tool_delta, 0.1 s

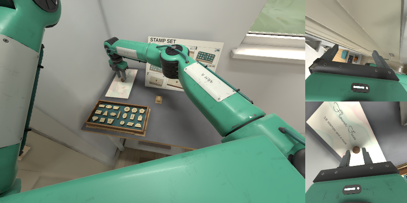R -208 485 588, 0 100 -1, 87 -1 -50, 38. L -328 -231 40, -66 53 -54, 1 72 70, 110. Base. Head -12 52. Camera 536, 0 79 61, 100 0 0

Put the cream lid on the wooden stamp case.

R499500502 L500500500 B500500500
